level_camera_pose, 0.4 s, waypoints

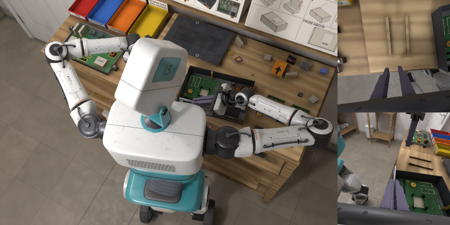R -13 1340 709, -75 60 27, 34 0 94, 4. L -249 1341 855, 0 100 -1, 91 0 -42, 26. Base. Camera 1448, -9 89 44, 100 10 0
R497835427425560527534500594004 L438835464500600499591500458026 B500500500

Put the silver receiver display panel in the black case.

R496836428425561527534500594000
